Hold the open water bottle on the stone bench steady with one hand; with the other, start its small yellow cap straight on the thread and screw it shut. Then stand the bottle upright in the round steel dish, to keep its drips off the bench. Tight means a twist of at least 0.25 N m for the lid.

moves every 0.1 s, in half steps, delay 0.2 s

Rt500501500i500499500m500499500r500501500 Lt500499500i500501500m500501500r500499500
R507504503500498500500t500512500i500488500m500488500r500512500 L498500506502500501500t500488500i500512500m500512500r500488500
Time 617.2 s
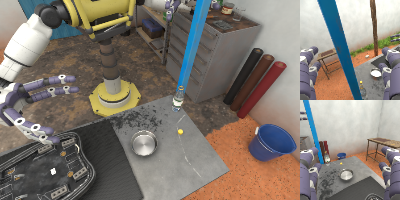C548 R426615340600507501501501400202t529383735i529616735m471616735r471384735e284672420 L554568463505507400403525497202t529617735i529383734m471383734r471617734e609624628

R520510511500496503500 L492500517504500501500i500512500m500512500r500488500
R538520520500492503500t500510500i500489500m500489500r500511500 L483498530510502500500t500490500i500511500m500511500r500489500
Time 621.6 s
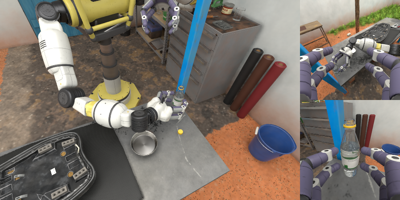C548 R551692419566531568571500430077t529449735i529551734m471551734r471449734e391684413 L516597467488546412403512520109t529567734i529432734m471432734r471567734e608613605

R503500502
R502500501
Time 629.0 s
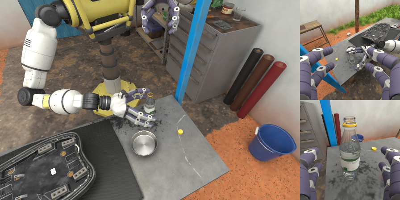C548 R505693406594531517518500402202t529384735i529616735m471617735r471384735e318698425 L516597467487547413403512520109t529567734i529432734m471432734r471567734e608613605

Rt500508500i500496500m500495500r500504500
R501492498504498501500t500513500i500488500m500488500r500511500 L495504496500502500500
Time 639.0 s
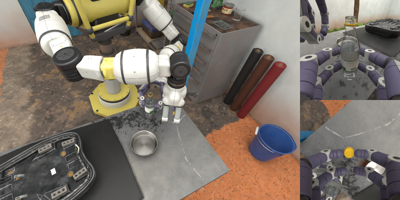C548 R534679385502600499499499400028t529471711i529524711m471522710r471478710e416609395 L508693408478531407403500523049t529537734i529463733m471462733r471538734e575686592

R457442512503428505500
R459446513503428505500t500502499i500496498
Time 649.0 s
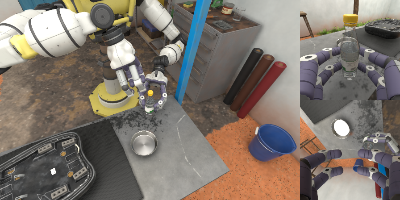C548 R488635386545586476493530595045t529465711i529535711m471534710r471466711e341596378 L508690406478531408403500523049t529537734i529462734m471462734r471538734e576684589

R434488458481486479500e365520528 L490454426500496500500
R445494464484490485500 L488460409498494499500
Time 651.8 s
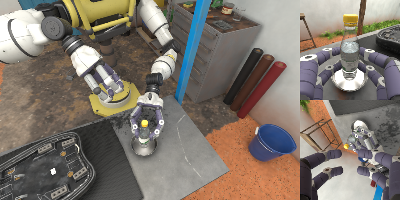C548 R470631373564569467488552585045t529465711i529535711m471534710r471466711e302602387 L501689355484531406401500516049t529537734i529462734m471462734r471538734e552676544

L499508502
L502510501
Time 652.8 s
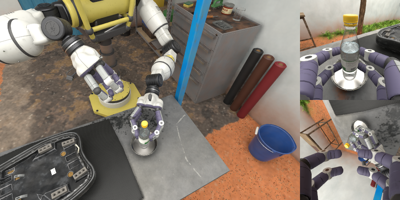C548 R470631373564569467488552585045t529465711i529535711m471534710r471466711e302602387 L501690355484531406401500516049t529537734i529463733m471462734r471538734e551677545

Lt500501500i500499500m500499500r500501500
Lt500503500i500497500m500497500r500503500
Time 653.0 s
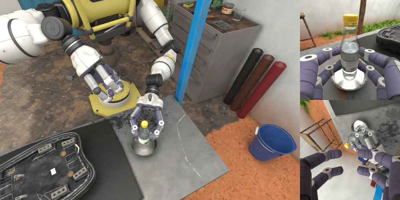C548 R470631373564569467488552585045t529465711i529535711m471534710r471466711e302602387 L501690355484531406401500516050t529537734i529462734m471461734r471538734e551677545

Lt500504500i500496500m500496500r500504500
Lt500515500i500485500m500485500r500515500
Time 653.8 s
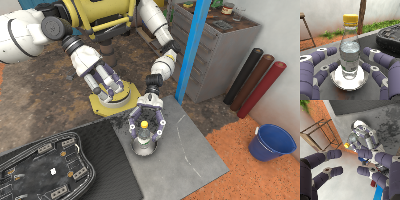C548 R470631373564569467488552585045t529465711i529535711m471534710r471466711e302602387 L501690355484531406401500516083t529554734i529445734m471446734r471554734e551677545

L503496510t500512500i500488500m500487500r500513500
L506490525t500514500i500487500m500486500r500514500
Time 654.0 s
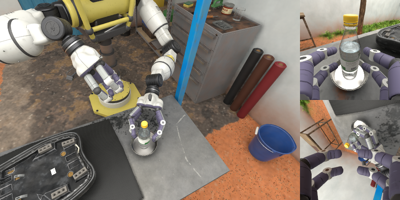C548 R470631373564569467488552585045t529465711i529535711m471534710r471466711e302602387 L501690355484531406401500516083t529554734i529446734m471446734r471554734e551677545

L509482543
L509476559i500495500m500495500r500505500
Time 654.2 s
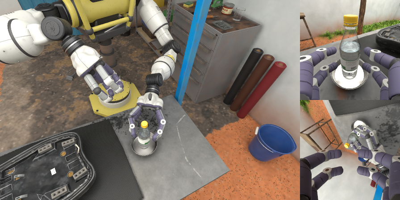C548 R470631373564569467488552585045t529465711i529535711m471534710r471466711e302602387 L501689357485531406401500516101t529564734i529437734m471437734r471563734e553678547

L509472572
L513470580
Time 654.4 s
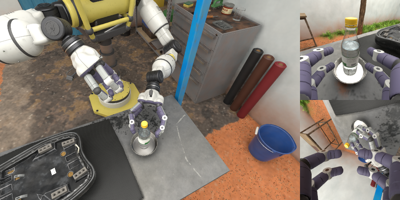C548 R470631373564569467488552585045t529465711i529535711m471534710r471466711e302602387 L502686364485531406401500516109t529568734i529433734m471433734r471567734e556679551

L514470572
L510474562
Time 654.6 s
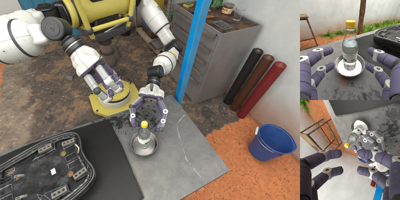C548 R470631373564569467488552585045t529465711i529535711m471534710r471466711e302602387 L504683373485531406401500516110t529568734i529433734m471433734r471568734e561681558

L507480552
L506484541
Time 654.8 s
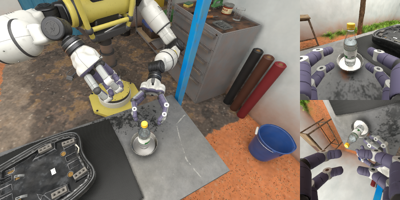C548 R470631373564569467488552585045t529465711i529535711m471534710r471466711e302602387 L505680380485531406401500516110t529568734i529433734m471433734r471568734e564682563

L504488527
L502492517
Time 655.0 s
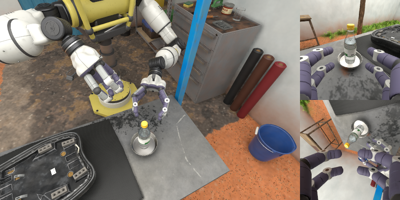C548 R470631373564569467488552585045t529465711i529535711m471534710r471466711e302602387 L506678385485531406401500516110t529568734i529433734m471433734r471568734e566682567

hold
hold
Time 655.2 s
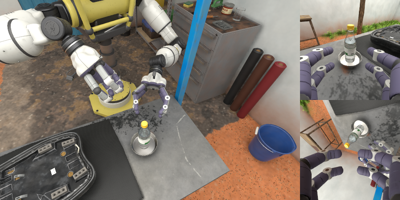C548 R470631373564569467488552585045t529465711i529535711m471534710r471466711e302602387 L506677387485531406401500516110t529568734i529433734m471433734r471568734e567682568

L500500500
hold
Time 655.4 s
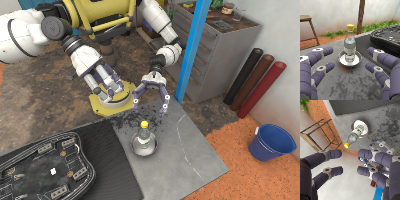C548 R470631373564569467488552585045t529465711i529535711m471534710r471466711e302602387 L506677387485531406401500516110t529568734i529433734m471433734r471568734e568682569

hold
hold
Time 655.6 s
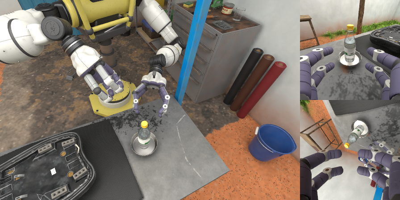C548 R470631373564569467488552585045t529465711i529535711m471534710r471466711e302602387 L506677387484531406401500516110t529568734i529433734m471433734r471568734e568682569

hold
hold
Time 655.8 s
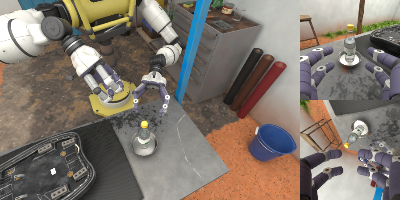C548 R470631373564569467488552585045t529465711i529535711m471534710r471466711e302602387 L506677387484531406401500516110t529568734i529433734m471433734r471568734e568682569

hold
hold
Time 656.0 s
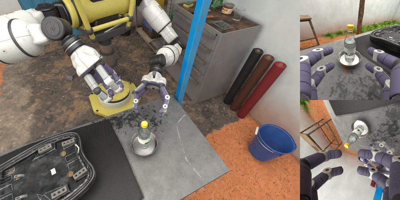C548 R470631373564569467488552585045t529465711i529535711m471534710r471466711e302602387 L506677387484531406401500516110t529568734i529433734m471433734r471568734e568682569

done
